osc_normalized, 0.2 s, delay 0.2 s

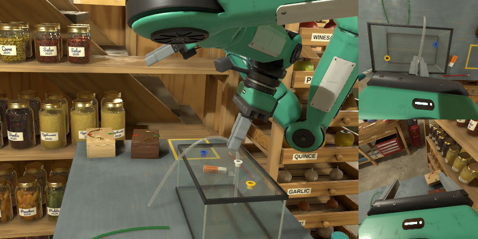R 564 -365 293, 85 14 -51, 13 -99 -5, 110. L 355 -133 160, 30 5 -95, 13 -99 -1, 5. Camera 438 537 414, 5 -95 -30, -100 -6 5

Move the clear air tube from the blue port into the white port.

[0.000, 0.000, 0.000, 0.000, 0.000, 0.000, -1.00, 0.001, 0.002, -0.039, 0.000, 0.000, 0.000, 1.00]
